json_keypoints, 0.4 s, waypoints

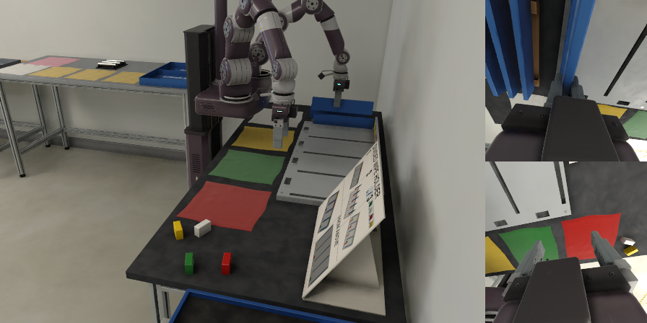R 292 -462 1061, 0 0 -100, 0 -100 0, 94. L 435 250 972, 0 1 -100, 1 -100 -1, 18. Base. Camera 495 -1667 1567, -24 87 -44, 96 27 0
{"right": {"points": [292.1, -462.3, 1181.3, 291.8, -405.3, 1061.3, 291.8, -519.3, 1061.3]}, "left": {"points": [434.7, 248.3, 1091.9, 434.9, 230.6, 971.7, 434.7, 268.8, 972.2]}, "base": [0.0, 0.0, 0.000]}

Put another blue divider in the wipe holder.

{"right": {"points": [291.7, -462.8, 1181.1, 291.6, -405.7, 1061.1, 291.6, -519.7, 1061.0]}, "left": {"points": [445.0, 93.6, 1084.1, 445.4, 83.8, 964.1, 445.4, 103.9, 964.2]}, "base": [0.1, 0.1, 0.000]}
